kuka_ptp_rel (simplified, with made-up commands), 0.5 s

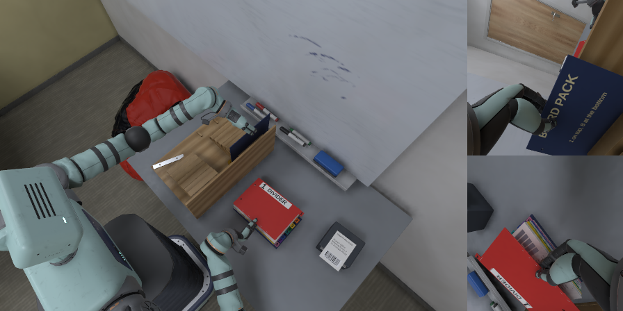R joints 25 47 -46 126 27 -93 -94, 478 -202 840, 99 7 -9, -9 -14 -99, 0, tips 13 35 104, 17 43 105, 2 44 105. L joints 70 19 -16 50 102 -76 -57, 685 28 971, 40 -31 -86, 0 94 -34, 11, tips 13 -27 104, 18 -51 105, 4 -50 105. Torso joints 230. Base. Camera 308 -381 1872, 26 37 -89, 73 -68 -8

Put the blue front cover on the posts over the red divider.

L: PTP_REL {A1 0.03, A2 -0.02, A3 0.00, A4 -0.08, A5 0.01, A6 0.00, A7 -0.04}
L: GRIP(1.0)
L: SET_thumb({thumb_x 0.1, thumb_y 0.5, thumb_z 0.2})
L: SET_index({index_x 0.0, index_y 6.1, index_z 0.2})
L: SET_middle({middle_x -0.4, middle_y 1.3, middle_z -0.5})
